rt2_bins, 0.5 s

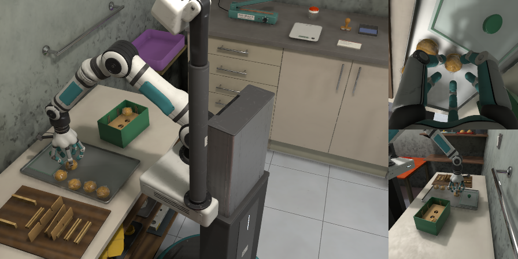R 616 159 61, 0 0 -100, -24 -97 0, 56, tips 0 -36 146, 34 -11 146, 21 29 146, -21 29 146, -34 -11 146. Base. Camera -548 920 1223, 45 -65 -62, -82 -57 0

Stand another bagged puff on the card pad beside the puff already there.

0 128 128 108 128 128 128 178 128 129 128 126 128 127 127 126 127 129 126 127 130 129 127 128 128 128
